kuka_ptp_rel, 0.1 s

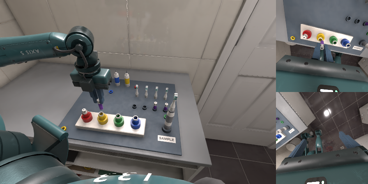R joints -19 137 37 103 -45 89 -145, 395 -271 341, 0 0 -100, 0 -100 0, 110. L joints 117 83 -109 132 -83 93 -111, 317 320 158, 1 0 -100, 34 -94 0, 12. Torso joints 351. Base. Head 29 42. Camera 102 40 486, 65 36 -67, 48 -88 0

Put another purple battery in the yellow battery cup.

L: PTP_REL {A1 -0.73, A2 0.47, A3 -0.41, A4 0.16, A5 -0.96, A6 -0.66, A7 -0.33}
L: GRIP(0.3)
